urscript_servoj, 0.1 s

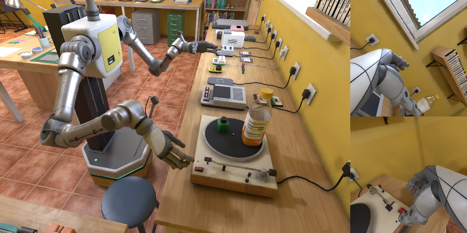R joints 8 57 23 100 -142 62 -101, 646 -577 952, 72 28 -64, 41 -91 7, 59, tips 12 11 134, 25 90 136, 6 84 135, -11 84 131. L joints 26 19 -25 125 5 -40 114, 643 41 1081, 35 -93 9, -93 -36 -10, 104, tips 9 10 133, 25 -112 135, 7 -113 135, -11 -113 131. Torso joints 629. Camera 699 -1020 1463, -15 76 -63, 98 20 1
servoj([0.1340, 0.9891, 0.3961, 1.7480, -2.4861, 1.0856, -1.7630]) # right
rq_move(109) # right
set_thumb([0.012, 0.011, 0.134]) # right
set_index([0.025, 0.090, 0.136]) # right
set_middle([0.006, 0.084, 0.135]) # right
set_ring([-0.011, 0.084, 0.131]) # right
servoj([0.4554, 0.3387, -0.4295, 2.1745, 0.0928, -0.7021, 1.9853]) # left
rq_move(0) # left
set_thumb([0.009, 0.010, 0.133]) # left
set_index([0.025, -0.112, 0.135]) # left
set_middle([0.007, -0.113, 0.135]) # left
set_ring([-0.011, -0.113, 0.131]) # left
set_torso([0.629])

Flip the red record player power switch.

servoj([0.2104, 0.9901, 0.3079, 1.6495, -2.5503, 1.0648, -1.8086]) # right
rq_move(130) # right
set_thumb([0.013, 0.016, 0.134]) # right
set_index([0.025, 0.085, 0.136]) # right
set_middle([0.006, 0.079, 0.135]) # right
set_ring([-0.011, 0.079, 0.131]) # right
servoj([0.4545, 0.3400, -0.4295, 2.1758, 0.0938, -0.7007, 1.9850]) # left
